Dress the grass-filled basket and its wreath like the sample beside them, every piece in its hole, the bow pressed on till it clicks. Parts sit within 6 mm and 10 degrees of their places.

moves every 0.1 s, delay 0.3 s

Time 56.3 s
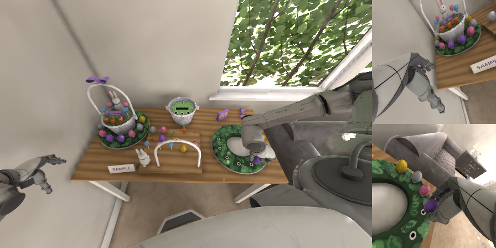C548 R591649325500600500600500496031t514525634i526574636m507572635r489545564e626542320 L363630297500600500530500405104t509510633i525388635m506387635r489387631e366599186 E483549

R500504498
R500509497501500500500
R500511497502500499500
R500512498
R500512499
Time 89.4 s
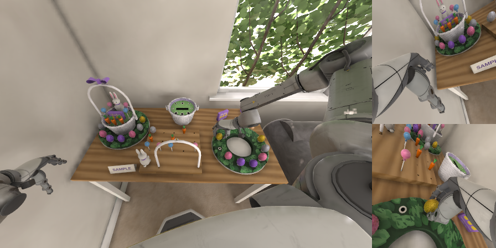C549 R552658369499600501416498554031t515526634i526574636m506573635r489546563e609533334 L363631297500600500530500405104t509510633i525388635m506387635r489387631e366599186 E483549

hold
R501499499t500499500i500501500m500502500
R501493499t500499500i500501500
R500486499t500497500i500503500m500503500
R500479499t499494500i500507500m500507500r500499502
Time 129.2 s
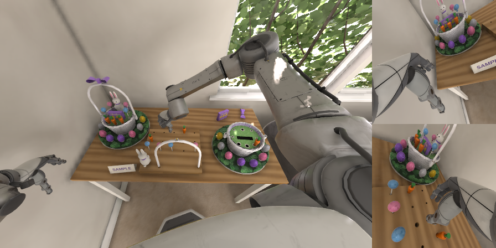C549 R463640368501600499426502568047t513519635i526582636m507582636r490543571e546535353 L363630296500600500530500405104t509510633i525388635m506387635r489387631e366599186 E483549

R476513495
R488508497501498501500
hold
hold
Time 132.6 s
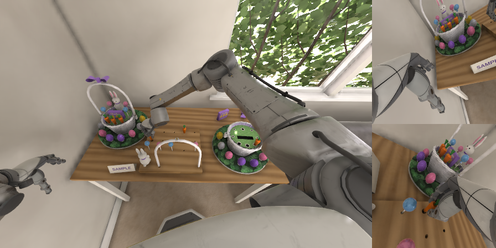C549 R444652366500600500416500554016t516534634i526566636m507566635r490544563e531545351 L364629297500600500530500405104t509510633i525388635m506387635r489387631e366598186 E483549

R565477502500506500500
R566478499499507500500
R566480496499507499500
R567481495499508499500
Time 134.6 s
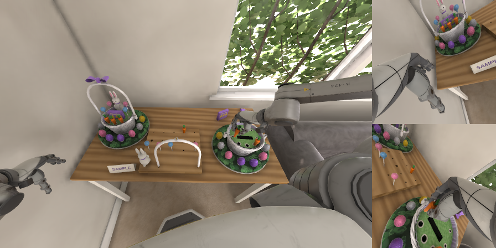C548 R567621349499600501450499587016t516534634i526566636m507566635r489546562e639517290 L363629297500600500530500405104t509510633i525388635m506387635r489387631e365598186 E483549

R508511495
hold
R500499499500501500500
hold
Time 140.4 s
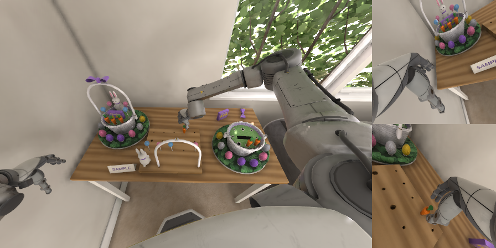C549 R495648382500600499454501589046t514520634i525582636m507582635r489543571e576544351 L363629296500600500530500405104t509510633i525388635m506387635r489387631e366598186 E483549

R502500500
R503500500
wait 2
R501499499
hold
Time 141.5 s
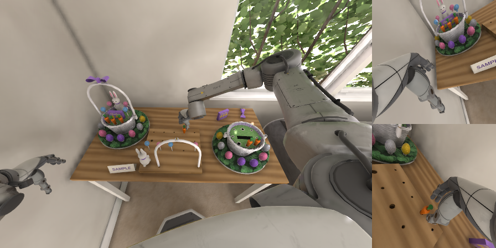C549 R496650383500600500454500589042t514522634i525580636m507580635r489543571e577545351 L363630297500600500530500405104t509510633i525388635m506387635r489387631e366598186 E483549

Rt501508500i500493500m500495500
Rt500499500i500497499m500495500
Rt500503499i499497499m499499499
Rt501508497i499496498m499497498r500500497
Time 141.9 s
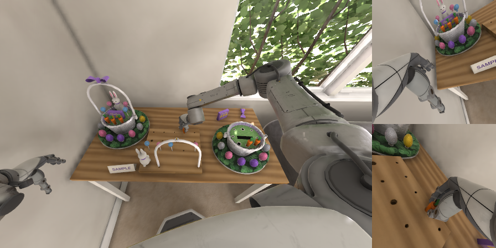C549 R496659382500600499454501589017t516534635i526566636m507567636r489543571e574553351 L363630296500600500530500405104t509510633i525388635m506387635r489387631e366598186 E483549

Rt501509497m500499499
Rt501509498i500495499m500497499r500500497
Rt500507498r500500497
Rt500507499m500496499r500500497
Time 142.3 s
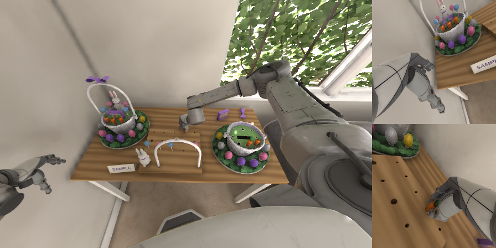C549 R496659382500600500454500589016t516534634i525565636m506566635r489543570e574553351 L363630297500600500530500405104t509510633i525388635m506387635r489387631e366598186 E483549

R501496499t500507498r500500497
R501491499t500508498r500501497
R501485500
R501480499e500484501
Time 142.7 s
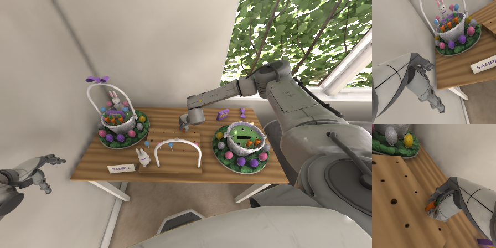C549 R496659382500600500454500589015t516534634i526565636m507566635r489543566e574553351 L363630297500600500530500405104t509510633i525388635m506387635r489387631e366598186 E483549

R509474496t500507498r500501498
R523470488
R538467481
R548468476
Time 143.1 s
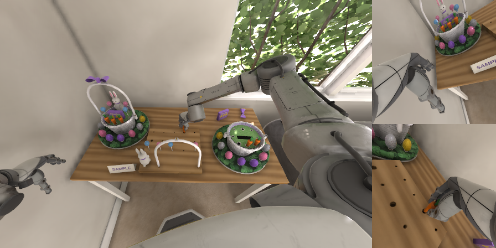C549 R496652382500600500454500589015t516534634i526565636m507566635r489544563e575548351 L363629296500600500530500405104t509510633i525388635m506387635r489387631e366598186 E483549

R553469474
R556471472
R556473471
R556474471
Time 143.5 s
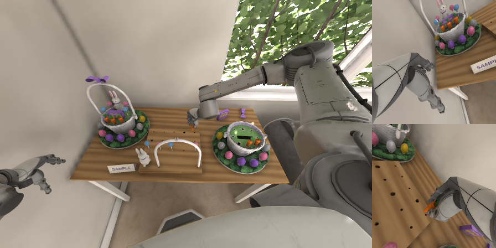C549 R511639375500600500454500589015t516534634i526565636m507566635r489545562e590538346 L363629296500600500530500405104t509510633i525388635m506387635r489387631e366598186 E483549

R557476471e548474453
R558478470e547476446
R558481470e546481439
R559485469e543486433
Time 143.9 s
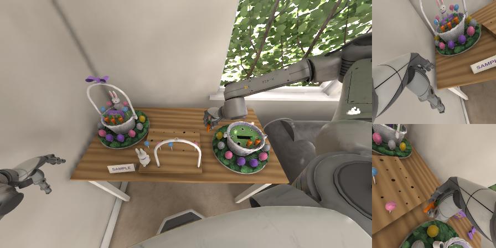C549 R534628364500600500454500589015t516534634i526565636m507566635r489545562e612527331 L363629297500600500530500405104t509510633i525388635m506387635r489387631e366598186 E483549

R556492471
R550500475
R538509481
R523516488
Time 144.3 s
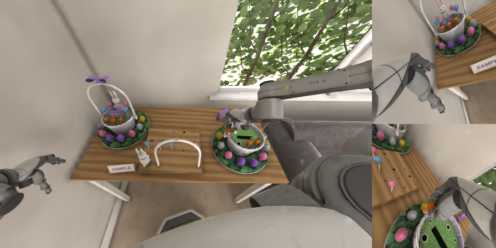C549 R557621352500600500454500589015t516534634i526565636m507566635r489545562e631519306 L363629297500600500530500405104t509510633i525388635m506387635r489387631e365598186 E483549

R510516494
R503509498
hold
hold
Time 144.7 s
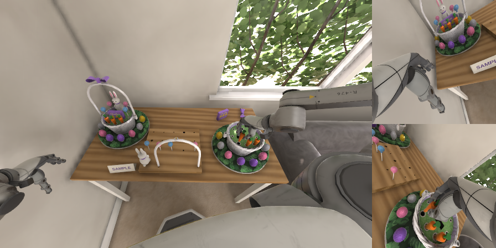C548 R571626345500600500454500589015t516534634i526565636m507566635r489545562e639519291 L363629297500600500530500405104t509510633i525388635m506387635r489387631e365598187 E483549

hold
hold
hold
hold
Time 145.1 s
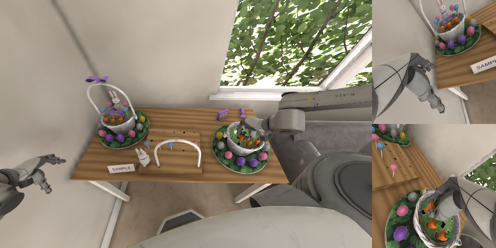C548 R571627345500600500454500589015t516534634i526565636m507566635r489545562e639519291 L363629297500600500530500405104t509510633i525388635m506387635r489387631e365598186 E483549

hold
hold
hold
R499499499
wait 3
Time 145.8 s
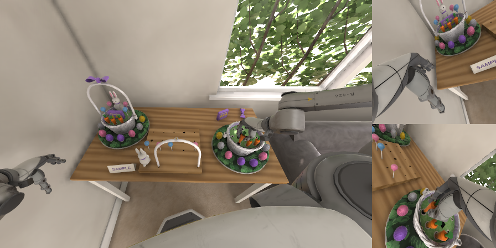C548 R571627345500600500454500589015t516534634i526565636m507566635r489545562e639519291 L363629297500600500530500405104t509510633i525388635m506387635r489387631e365598186 E483549

R500504499
R500510498
R500513499499500499500
R500513499
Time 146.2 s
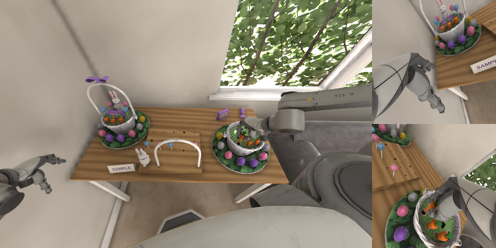C548 R571627345500600500454500589015t516534634i526565636m507566635r489545562e639519292 L363629297500600500530500405104t509510633i525388635m506387635r489387631e365598186 E483549

R500512499
R501511498
R500506499
R500502499
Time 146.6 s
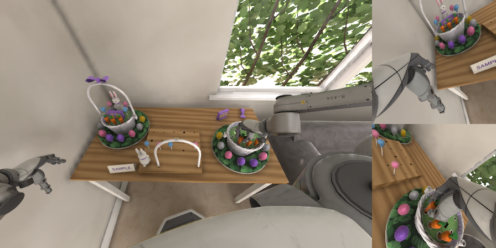C548 R571632345501600499454502589015t516534634i526565636m507566635r489545562e637520296 L363629297500600500530500405104t509510633i525388635m506387635r489387631e365598186 E483549

hold
hold
R500500499t500504499i499497499m500498499
Rt500499500i500499500m500499500
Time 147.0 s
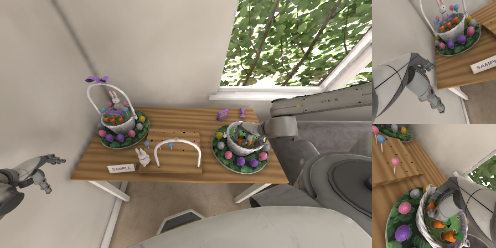C548 R571635345501600499454502589015t516534634i526565636m507566635r489545562e636521298 L363629297500600500530500405104t509510633i525388635m506387635r489387631e365598186 E483549

Ri500501500m500501500
hold
Rt500499500i500502500m500502500
R501498499i500502500m500502500
R500492499t499495500i500505500m500506500
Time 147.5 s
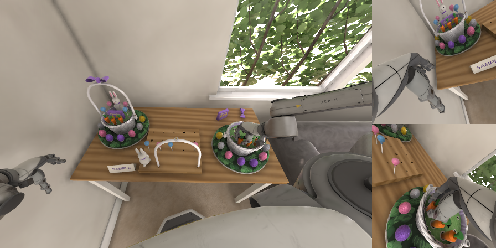C548 R571635345501600499454502589017t516532634i526565636m507566635r489545562e636521298 L363629297500600500530500405104t509510633i525388635m506387635r489387631e365598186 E483549

R500483499t499493500i500510500m500508500r500499505
R500475499t498490500i499511500m500510500r500499506
R500472500t499493500i499509500m500507500r500499506
R497473509t500497500r500499505
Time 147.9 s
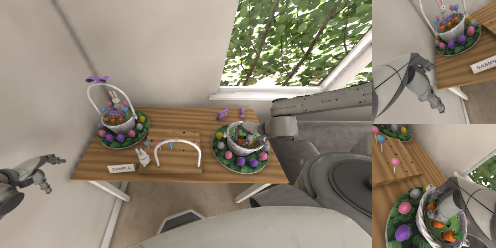C549 R571634345501600499454502589022t515531634i526568636m507569635r489545562e637521297 L363629297500600500530500405104t509510633i525388635m506387635r489387631e365598186 E483549

R494478521m500502500
R490487533501500501500
R488497538i500500499r500500501
R489507534501500501500e484501535
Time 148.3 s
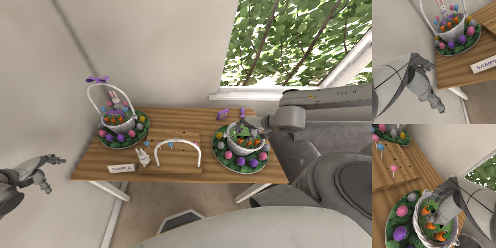C548 R570624347501600499454502589042t514522634i525580636m507579635r489544569e639518290 L363629297500600500530500405104t509510633i525388635m506387635r489387631e365598187 E483549

R492513525
R496510513
hold
hold
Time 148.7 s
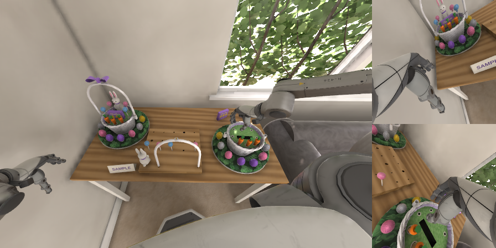C549 R566622360500600499454501589042t514522634i525580635m507580635r489543571e635519300 L363629297500600500530500405104t509510633i525388635m506387635r489387631e365598186 E483549

hold
hold
hold
B504492500
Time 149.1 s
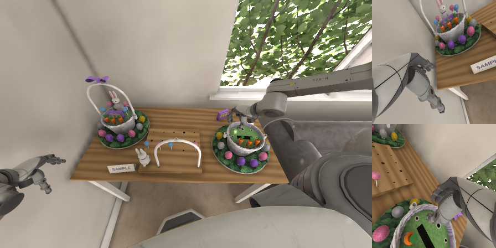C549 R565625364500600500454500589042t514522634i525580635m507580635r489543571e632519305 L363629297500600500530500405104t509510633i525388635m506387635r489387631e365598186 E483549

B510479500
B517464501
B521454501
B523449501
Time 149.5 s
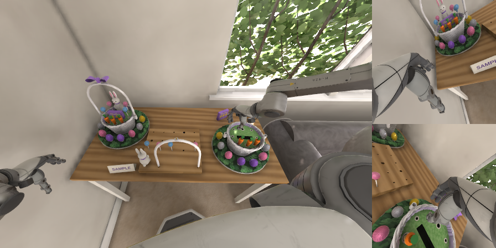C548 R565624365501600500454500589042t514522634i525580635m507580635r489543571e635519307 L364630297500600501530500405104t509510633i525388635m506387635r489387631e368598189 E483549

B522451500
B519459500
B513472500
B507487500
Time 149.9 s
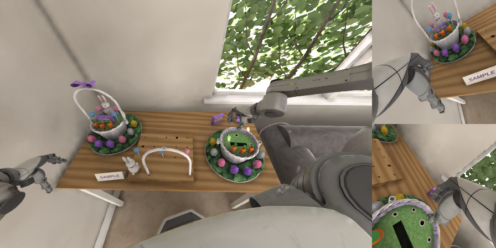C549 R565625364500600500454500589042t514522634i525580635m507580635r489543571e632519305 L363629297500600500530500405104t509510633i525388635m506387635r489387631e365598187 E483549

hold
hold
hold
hold
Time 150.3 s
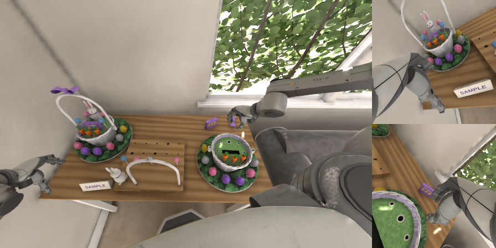C549 R564625363500600500454500589042t514522634i525580635m507580635r489543571e631519303 L362629296499600500530500405104t509510633i525388635m506387635r489387631e364598184 E483549

hold
hold
hold
hold
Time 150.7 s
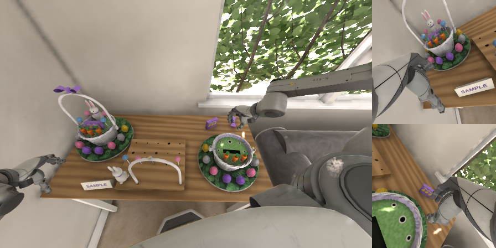C548 R565624364500600500454500589042t514522634i525580635m507580635r489543571e633519305 L363629297500600500530500405104t509510633i525388635m506387635r489387631e366598187 E483549

R495499509
R490502523
R485511536
R481521544
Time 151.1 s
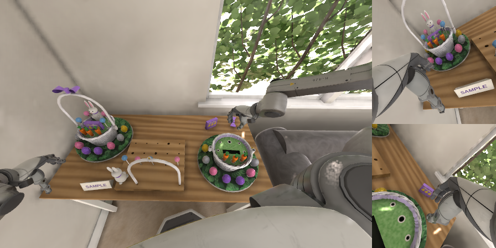C548 R565625364500600500454500589042t514522634i525580635m507580635r489543571e632519306 L363629297500600500530500405104t509510633i525388635m506387635r489387631e365598186 E483549

R479529550
R478533552501499500500e457520550
R480534548
R482533543
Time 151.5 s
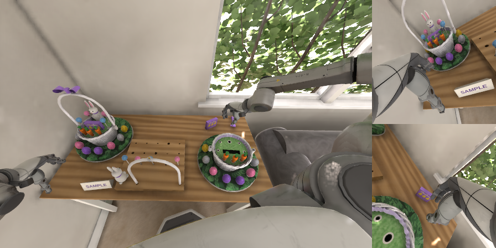C548 R559629377500600499454501589042t514522634i525580635m507580635r489543571e624522318 L363629297500600500530500405104t509510633i525388635m506387635r489387631e365598186 E483549

R487530532
R492524523
R498514511e488515509
Re498508502
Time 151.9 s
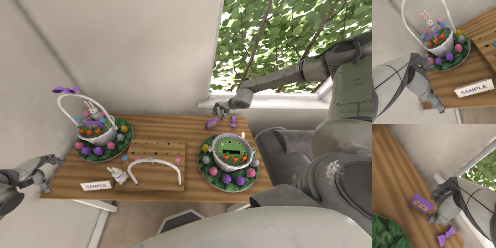C549 R550643397500600499453501588042t514522634i525580635m507580635r489543571e607530336 L363630297500600500530500405104t509510633i525388635m506387635r489387631e366598186 E483549

hold
hold
R500500499
hold
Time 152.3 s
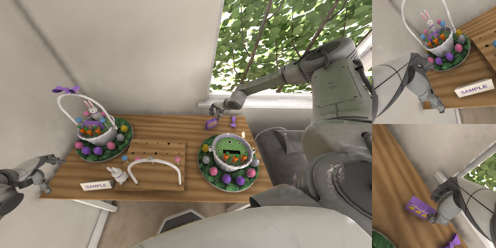C549 R548650403500600500453500588042t514522634i525580635m507580635r489543571e601535340 L363629296500600500530500405104t509510633i525388635m506387635r489387631e366598185 E483549

hold
hold
hold
hold
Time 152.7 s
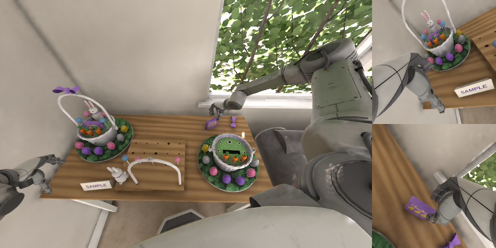C549 R548650403500600500453500588042t514522634i525580635m507580635r489543571e600536340 L363630297500600500530500405104t509510633i525388635m506387635r489387631e366598186 E483549

hold
R500499497
hold
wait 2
R500508497t501504500i500498500m500496500
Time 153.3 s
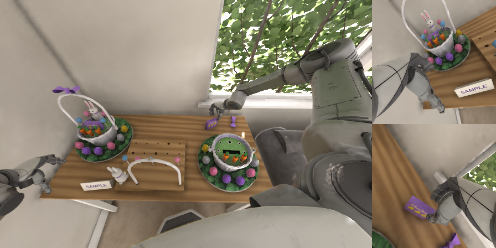C549 R548650403500600500453500588042t514522634i525580635m507580635r489543571e601536340 L363630297500600500530500405104t509510633i525388635m506387635r489387631e366598186 E483549

R499516496500501500500t501507500i500494500m500493500
R500518496t502510500i500491500m500490500
R500514498t502511500i500489500m500489500
R500508499t502510500i500489500m500489500
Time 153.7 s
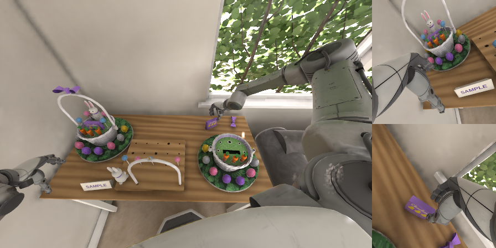C549 R548651403500600500453500588041t514523634i525580635m507579635r489543571e601537340 L363630297500600500530500405104t509510633i525388635m506387635r489387631e366598186 E483549

Rt500503500i500496500m500495500
R500499498t500498499i500499500m500500499
Rt501506498m500498498
Rt501510497i499497499m499496498r500500497
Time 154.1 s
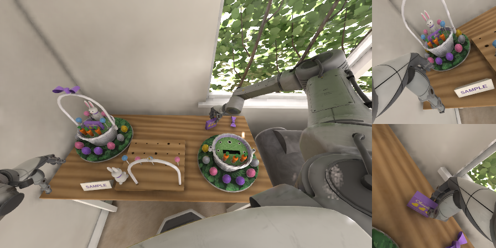C549 R548658402500600500454500589017t516534635i526567635m507566636r489543571e601542341 L363629297500600500530500405104t509510633i525388635m506387635r489387631e366598186 E483549

Rt501509498
Rt501507499r500500497
Rt500507499r500500497
Rt500507499m500496499r500500497
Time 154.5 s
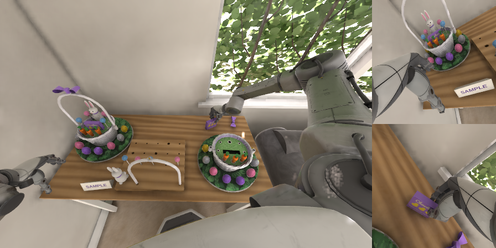C549 R548658402500600500454500589017t516534634i525567635m507567635r489543570e601542341 L363630297500600500530500405104t509510633i525388635m506387635r489387631e366598186 E483549

Rt500507498r500500497
R500498499t500507498r500501497
R500490499
R500480499
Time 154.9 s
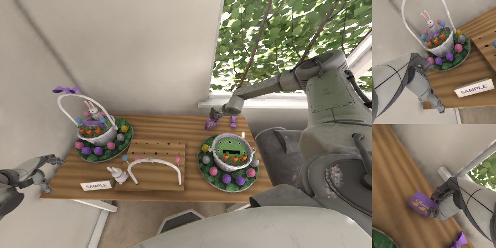C549 R548658402500600500454500589016t516534634i525567635m506566635r489543566e601542341 L363630297500600500530500405104t509510633i525388635m506387635r489387631e366598186 E483549

R500471498t500507498r500501499
R500469497t500507498
R500478498t500507498r500501499
Rt500507498
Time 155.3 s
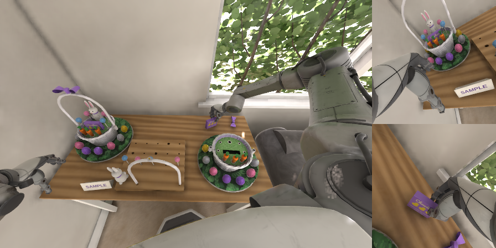C549 R548654402500600500454500589016t516534634i525567635m506566636r489544563e601539340 L363630296500600500530500405104t509510633i525388635m506387635r489387631e366598185 E483549

Rt500507498
Rt500507498
Rt499507498
Rt499507498
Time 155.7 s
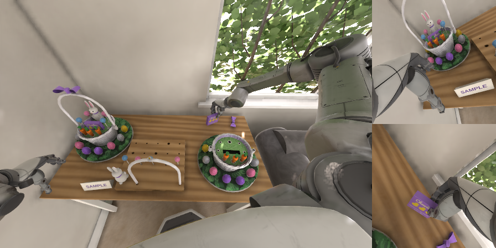C549 R548645403500600500454500589016t516534634i525567635m506566636r489545562e603533339 L363630297500600500530500405104t509510633i525388635m506387635r489387631e366598186 E483549

Rt499507498 B498504500
R499499498t499507498 B494514500
Rt499507498 B487528499
Rt499507498 B481541499
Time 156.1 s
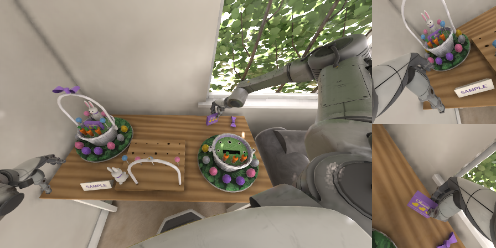C549 R548646402500600500454500589016t516534634i525567635m506566636r489546562e603533339 L363630297500600500530500405104t509510633i525388635m506387635r489387631e366598186 E483549

Rt499507498 B477549499
Rt499507498 B476551499
Rt499507498 B478546499
Rt499507498 B484535499
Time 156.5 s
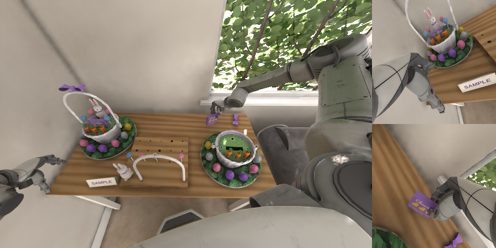C549 R547646402500600500454500589016t516534634i525567635m506566636r489546562e600533335 L362629296499600500530500405104t509510633i525388635m506387635r489387631e362598182 E483549

Rt499507498 B491521499
Rt499507498
Rt498507498
R503500500t498507498
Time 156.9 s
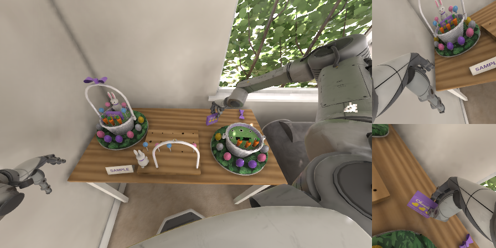C548 R549645403501600500454500589016t516534634i525567635m506566636r489546562e604533340 L364630297500600501530500405104t509510633i525388635m506387635r489387631e367599187 E483549

Rt498506498
Rt498506498
Rt498507499
Rt498507499
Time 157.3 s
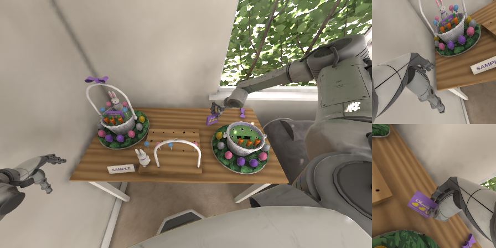C549 R548646402500600500454500589016t516534634i525567635m506566636r489546562e602533338 L363629297500600500530500405104t509510633i525388635m506387635r489387631e365598185 E483549

Rt498507498i500497499
Rt498507498
Rt498507498
R500498498t498507498
